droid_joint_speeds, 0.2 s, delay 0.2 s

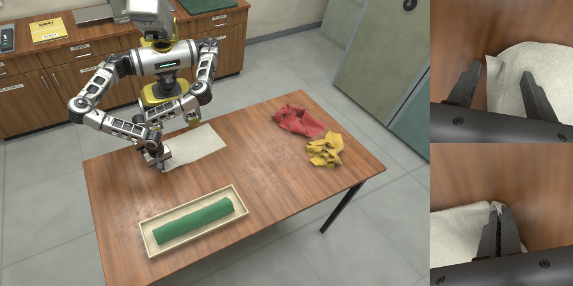R joints 92 36 -116 101 -92 64 55, 425 -143 816, -1 3 -100, 19 -98 -3, 2. L joints 84 -22 -109 70 -89 74 -75, 317 -178 816, 0 3 -100, -19 98 3, 50. Torso joints 390. Base. Camera 1185 -157 1845, -61 22 -76, 33 94 1

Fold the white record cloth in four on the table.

[0.00, 0.00, 0.00, 0.00, 0.00, 0.00, 0.00, 1.00, 0.01, 0.02, 0.00, 0.03, -0.01, -0.01, 0.02, 0.55, -0.001, 0.000, 0.000, 0.00]
